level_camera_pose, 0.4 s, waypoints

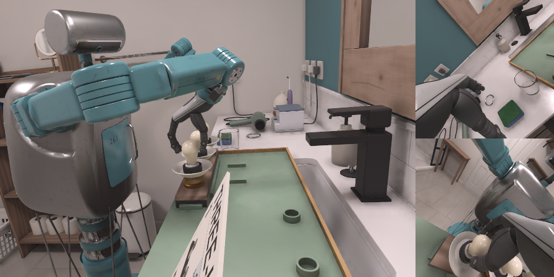R -66 215 671, 0 100 1, -94 -1 34, 52, tips 15 13 124, 24 80 125, 6 80 126. L -3 142 1178, 0 100 0, -99 0 11, 96, tips 15 12 123, 21 -106 124, 4 -106 125. Base. Camera 368, -3 28 96, 100 9 0
R484554418500600501406499534052t500500500i500500500m500500500 L499536544500600500401500511096t500500500i500500500m500500500 B500500500

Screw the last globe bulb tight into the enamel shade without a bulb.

R484554418500600500413500451052 L499535544500600500401500511096
